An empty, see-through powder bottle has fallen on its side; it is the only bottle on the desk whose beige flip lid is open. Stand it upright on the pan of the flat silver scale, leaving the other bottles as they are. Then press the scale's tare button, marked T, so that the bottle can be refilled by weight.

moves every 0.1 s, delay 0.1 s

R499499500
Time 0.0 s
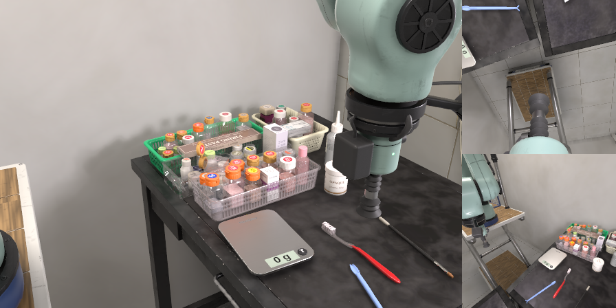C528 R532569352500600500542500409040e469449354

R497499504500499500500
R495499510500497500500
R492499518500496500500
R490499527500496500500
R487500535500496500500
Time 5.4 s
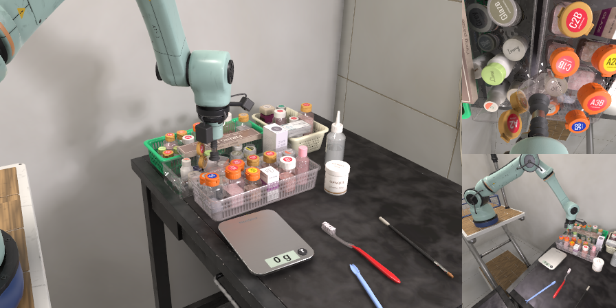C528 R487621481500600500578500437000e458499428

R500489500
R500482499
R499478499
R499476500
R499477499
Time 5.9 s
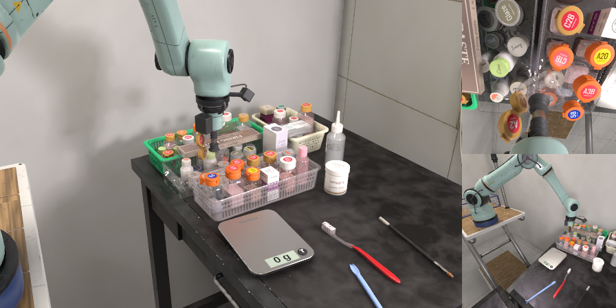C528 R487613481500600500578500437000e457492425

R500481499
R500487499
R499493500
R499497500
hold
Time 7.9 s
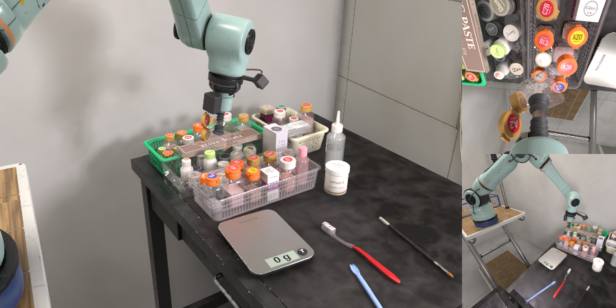C528 R491602474482598499572513431000e469487416

R511493476503506518500
R511495476505506518500
R512497476506506517500
R512499475507506517500
R511501475508506516500
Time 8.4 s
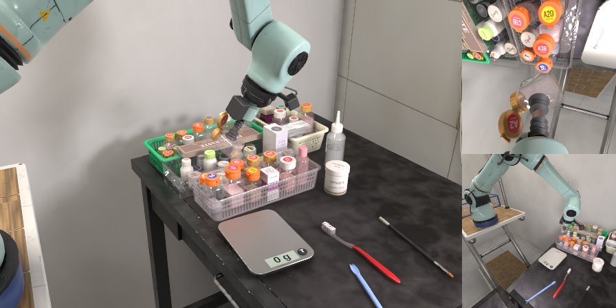C528 R498599460448585512552543426000e494490395

R511503476509506516500
R511505477510506515500
R511508477511507514500
R510510478511507513500
R509513479512507512500
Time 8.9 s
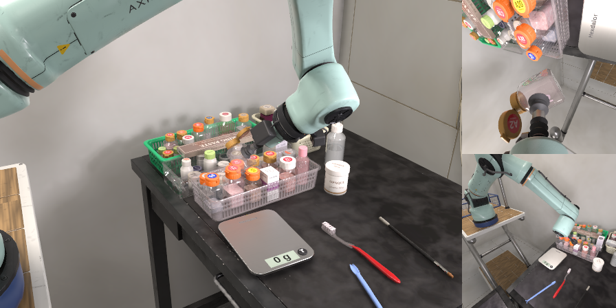C528 R505603446429562534527568432000e511502375

R508515481513508512500
R508518482514508511500
R507520485514508510500
R505522487514509509500
R504523490514510508500
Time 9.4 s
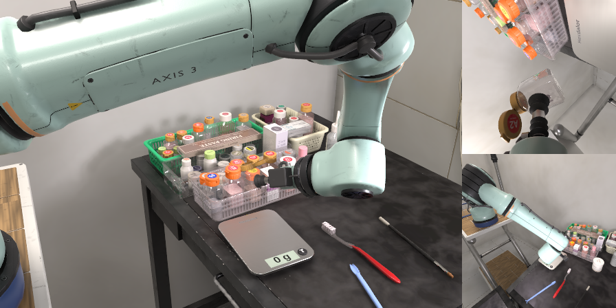C528 R509612437425537555504585448000e521519359

R503524492514510507500
R501523494513509505500
R501522496511508504500
R500518498507506503500
R500514499504504501500
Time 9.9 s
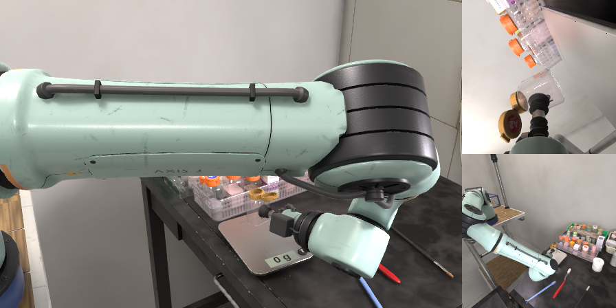C528 R511626433434510575484595473000e525548342

R499509500502502500500
R499507500
R499504500
R499502500
R499501500
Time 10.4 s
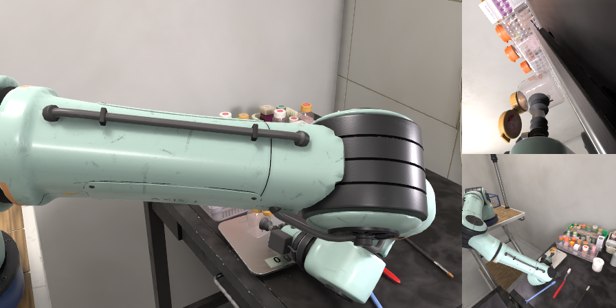C528 R511630432436508577483596476000e525552342

hold
hold
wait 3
R498499502
hold
hold
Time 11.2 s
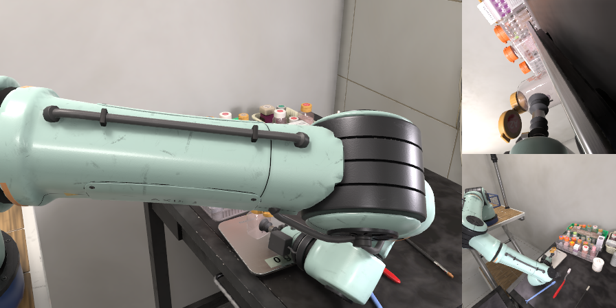C528 R511631433436508577483596476000e525552342

hold
hold
R499500500500500500530
hold
hold
hold
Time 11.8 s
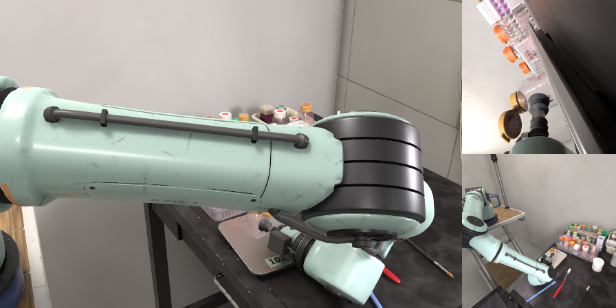C528 R511631433436507577483596476040e525553342

hold
R502499498
R504499495
R504499493499499499500
R504499494496499498500
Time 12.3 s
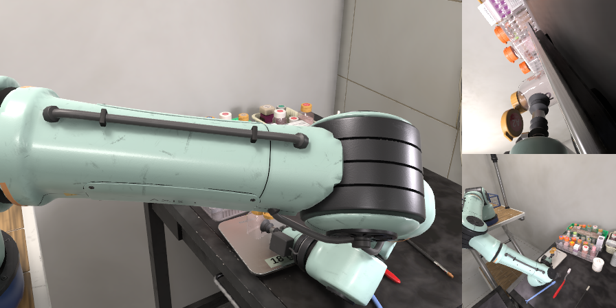C528 R512631431436508576483596476040e525552341

R505499494492498497500
R505498494489497495500
R504498494487497493500
R503499494485496492500
R504498495484496491500
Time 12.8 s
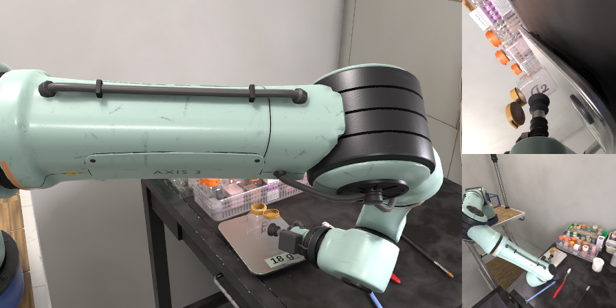C528 R515631428434528570493590458040e525538348

R504497495485497491500
R505497494485498490500
R504497494485498490500
R505496495486497490500
R505496495486497489500
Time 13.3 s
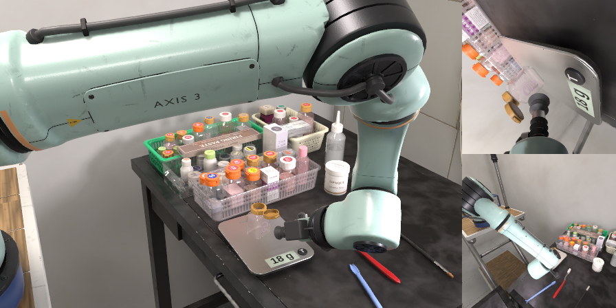C528 R518630425439557554511574434040e521520360

R504496495486498488500
R505496496486499488500
R505495497486499488500
R505495497487499487500
R505495497488499487500
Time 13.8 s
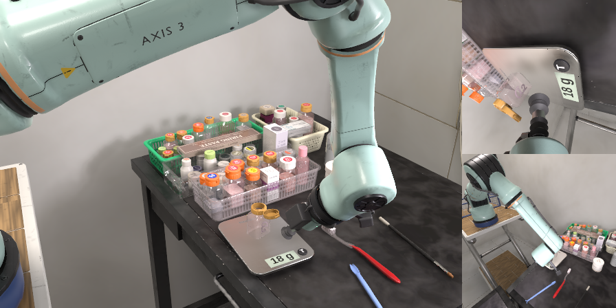C528 R522628423453581534527550418040e512504376

R506495498488499486500
R506496499488499486500
R506497499489500486500
R507499499489500485500
R506502500490500485500
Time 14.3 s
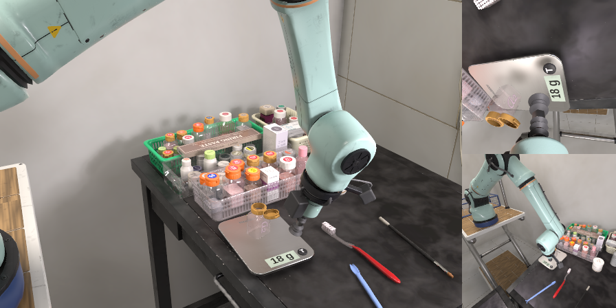C528 R526627421476596514537523410040e498496394

R505504500492500486500
R503505499493500487500
R501506500494500490500
R500506500496500494500
R500504499
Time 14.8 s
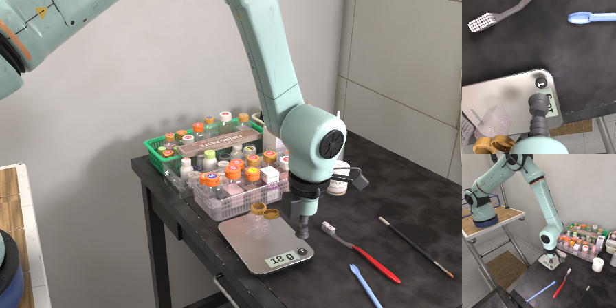C528 R528630422498600501540501408040e486498409

R499501499500500499500
hold
hold
hold
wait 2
R500499498
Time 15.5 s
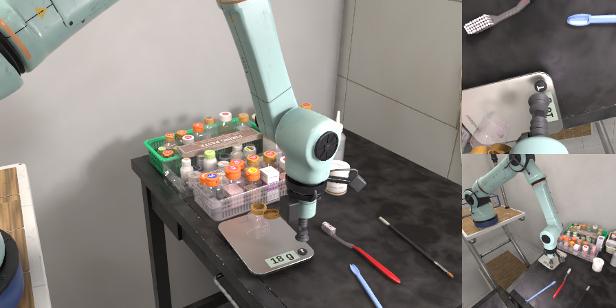C528 R528630422500600500540500408040e485498410

hold
hold
hold
R500505499
R500512498
R500514498
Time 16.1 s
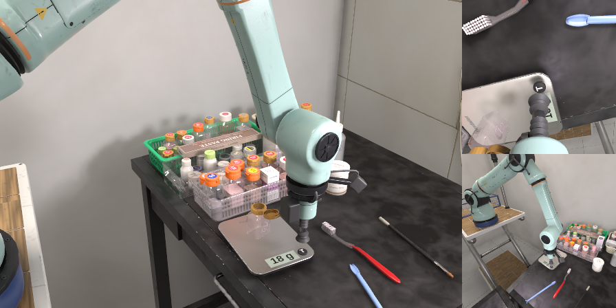C528 R528633421500600500540500408040e487500410

R500513499
R500511500
R500508499
R500505499
R499503499
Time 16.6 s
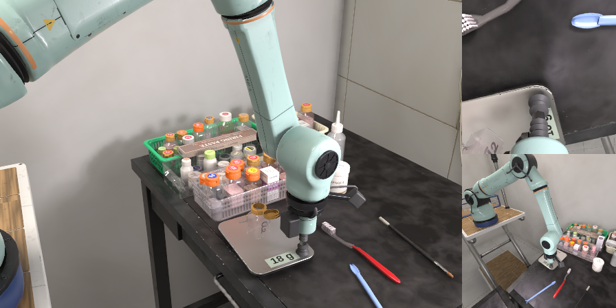C528 R528639421500600500540500408040e488505411

R499502500
R499500500
R499494500
R499488499
R500480499
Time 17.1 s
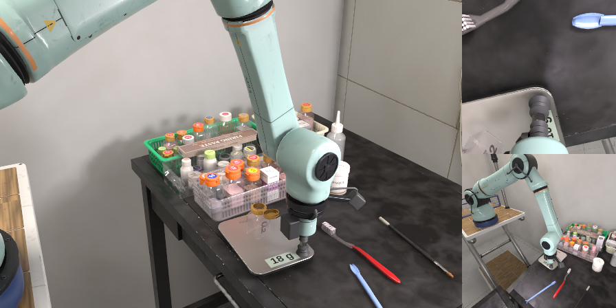C528 R528639421500600500540500408040e488505411

R500473499
R500468498
R500466495
R498464493
R495464490
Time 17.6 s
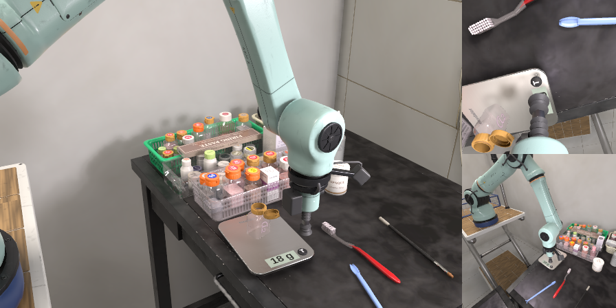C528 R529622419500600500540500408040e483489406

R493466488
R491469486
R489474485
R488479486
R490485489
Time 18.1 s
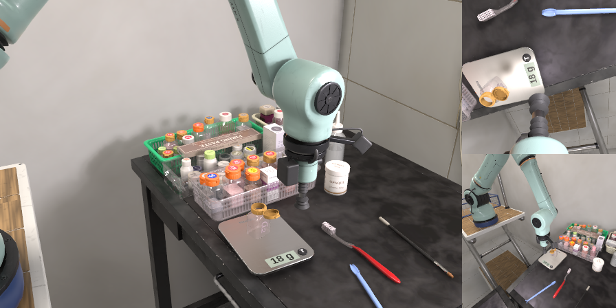C528 R524606412500600500540500408040e477475399

R493490492
R495495495
hold
R499499500
hold
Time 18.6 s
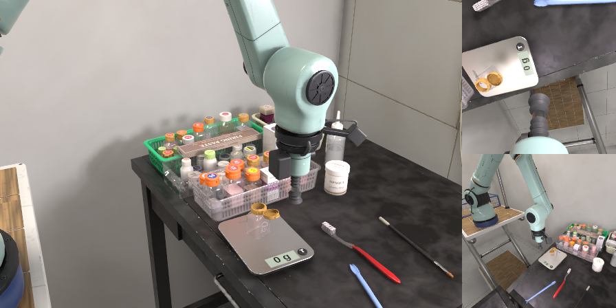C528 R521603409500600500540500408040e475472397

hold
hold
hold
hold
hold
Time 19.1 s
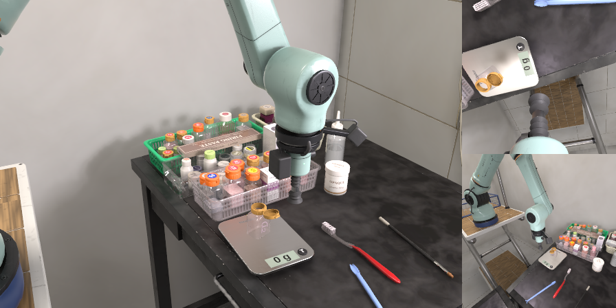C528 R522603410500600500540500408040e475472397

hold
hold
hold
hold
hold
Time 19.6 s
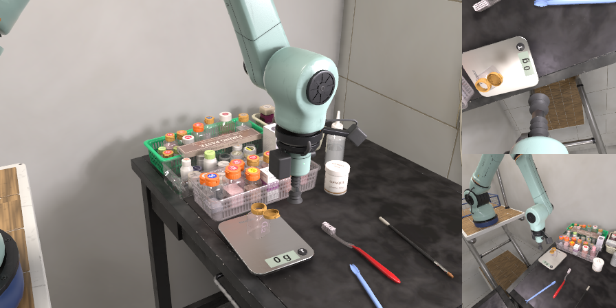C528 R522603410500600500540500408040e475472397

done
